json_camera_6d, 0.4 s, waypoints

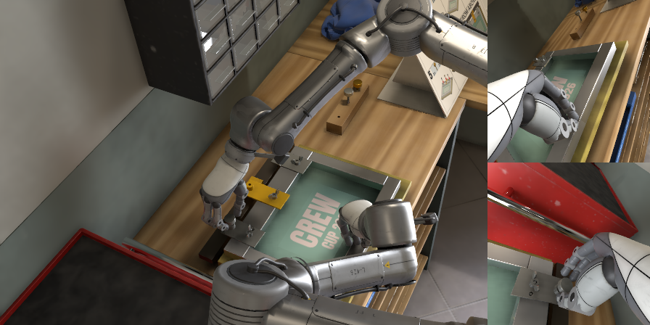R -30 118 1301, 11 68 73, -76 53 -38, 26, tips 15 30 134, 26 72 135, 7 72 135, -11 43 71. L 248 163 1252, 11 67 73, 36 66 -66, 0, tips 18 -46 132, 24 -57 134, 6 -58 134, -11 -61 131. Base. Camera 1926, -11 -68 -73
{"right": {"position": [-0.030, 0.118, 1.301], "rotation": [0.645, 0.512, -0.567, -0.757, 0.531, -0.381], "gripper": 0.026, "thumb": [0.015, 0.030, 0.134], "index": [0.026, 0.072, 0.135], "middle": [0.007, 0.072, 0.135], "ring": [-0.011, 0.043, 0.071]}, "left": {"position": [0.248, 0.163, 1.252], "rotation": [0.928, -0.331, 0.169, 0.357, 0.663, -0.658], "gripper": 0.000, "thumb": [0.018, -0.046, 0.132], "index": [0.024, -0.057, 0.134], "middle": [0.006, -0.058, 0.134], "ring": [-0.011, -0.061, 0.131]}, "base": [0.000, 0.000, 0.000]}

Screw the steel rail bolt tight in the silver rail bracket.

{"right": {"position": [-0.031, 0.117, 1.302], "rotation": [0.634, 0.518, -0.574, -0.766, 0.524, -0.373], "gripper": 0.021, "thumb": [0.016, 0.034, 0.134], "index": [0.026, 0.069, 0.135], "middle": [0.007, 0.068, 0.135], "ring": [-0.011, 0.043, 0.071]}, "left": {"position": [0.248, 0.171, 1.259], "rotation": [0.927, -0.333, 0.173, 0.360, 0.657, -0.663], "gripper": 0.001, "thumb": [0.017, -0.047, 0.132], "index": [0.024, -0.058, 0.134], "middle": [0.006, -0.058, 0.135], "ring": [-0.011, -0.062, 0.131]}, "base": [0.000, 0.000, 0.000]}
